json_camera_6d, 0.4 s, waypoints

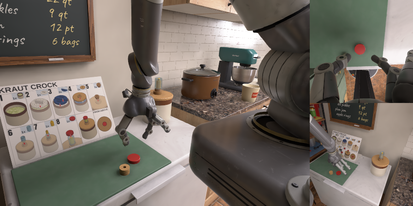R -69 125 700, -13 89 45, 79 -18 58, 59, tips 0 -42 176, 30 125 157, 0 40 178, -30 124 157. Camera 472, 5 -94 -34
{"arm": {"position": [-0.069, 0.125, 0.700], "rotation": [-0.593, -0.429, 0.681, 0.795, -0.177, 0.581], "gripper": 0.059, "thumb": [0.000, -0.042, 0.176], "index": [0.030, 0.125, 0.157], "middle": [0.000, 0.040, 0.178], "ring": [-0.030, 0.124, 0.157]}}

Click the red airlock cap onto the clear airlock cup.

{"arm": {"position": [-0.072, 0.150, 0.703], "rotation": [-0.601, -0.419, 0.681, 0.789, -0.173, 0.589], "gripper": 0.059, "thumb": [0.000, -0.042, 0.176], "index": [0.030, 0.125, 0.157], "middle": [0.000, 0.040, 0.178], "ring": [-0.030, 0.124, 0.157]}}
